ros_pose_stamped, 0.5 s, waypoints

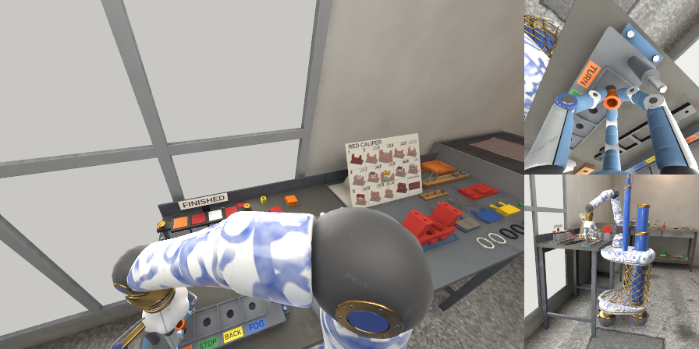R 206 334 916, 0 0 -100, 94 35 0, 18, tips 0 -16 146, 14 8 146, -16 9 146. Base. Head -4 34. Camera 28 145 1465, 83 -5 -56, -6 -100 0
pose: {position: {x: 0.2059, y: 0.3344, z: 0.9165}, orientation: {x: -0.569, y: -0.822, z: -0.002, w: 0.002}}
gripper: {position: 0.0180}
thumb: {thumb_x: 0.0000, thumb_y: -0.0160, thumb_z: 0.1457}
index: {index_x: 0.0144, index_y: 0.0084, index_z: 0.1458}
middle: {middle_x: -0.0158, middle_y: 0.0094, middle_z: 0.1455}
base: {forward: 0.0000, left: 0.0000, turn_left: 0.000}
head: {pan: -0.064, tilt: 0.596}

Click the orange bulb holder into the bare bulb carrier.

pose: {position: {x: 0.2045, y: 0.3343, z: 0.8970}, orientation: {x: -0.569, y: -0.822, z: 0.000, w: 0.004}}
gripper: {position: 0.0399}
thumb: {thumb_x: -0.0010, thumb_y: 0.0214, thumb_z: 0.1162}
index: {index_x: -0.0276, index_y: -0.0166, index_z: 0.0998}
middle: {middle_x: 0.0266, middle_y: -0.0157, middle_z: 0.1004}
base: {forward: 0.0001, left: 0.0000, turn_left: 0.000}
